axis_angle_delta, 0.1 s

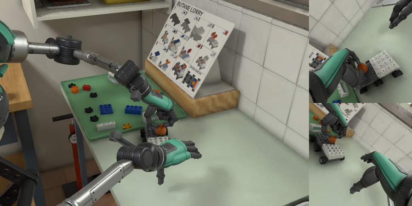R 567 -95 65, 26 29 -92, 77 52 38, 96, tips 15 -12 123, 21 106 124, 4 106 125, -13 107 122, -28 104 102. L 562 99 62, 0 0 -100, -100 3 0, 8, tips 17 -30 107, 18 -62 108, 6 -44 68, -10 -42 60, -22 -40 54. Base. Camera 391 -802 674, 14 86 -49, 99 -16 1

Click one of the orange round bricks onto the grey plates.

right position: 0.0 0.0 0.0; ring: 0.0 0.0 0.0
left position: 0.0 -0.1 -0.1; rotation: -0.60 -0.75 -0.28 0.7; gripper: 0.4; thumb: 0.0 -0.2 -0.1; index: 0.0 0.3 -0.2; middle: 0.0 0.0 0.0; ring: 0.0 0.0 0.0; little: 0.0 0.0 0.0
base: 0.0 0.0 0.0
